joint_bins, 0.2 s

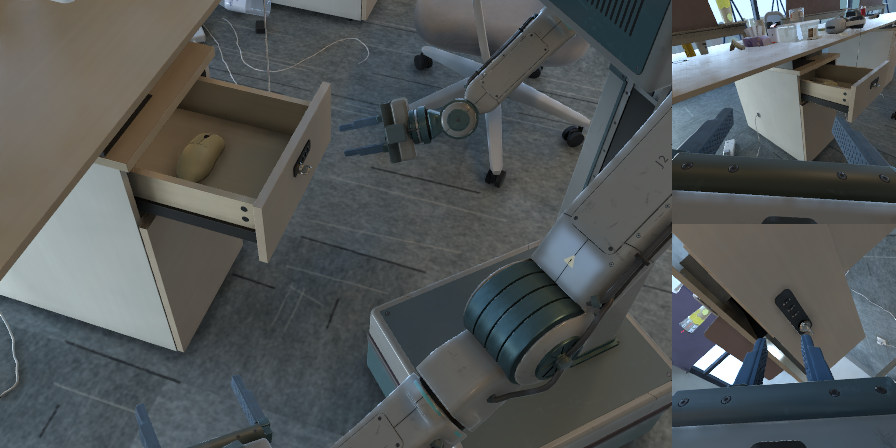R joints -43 2 93 54 34 86, 248 -347 651, 86 -44 -27, 5 60 -79, 37. L joints 44 6 19 87 -91 51, 689 110 788, 4 -99 -11, -98 -1 -22, 110. Torso joints 770. Camera 713 554 1611, -28 -58 -77, -90 44 0

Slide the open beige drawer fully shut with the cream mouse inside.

149 109 96 114 163 96 76 128 128 127 128 128 128 255 128
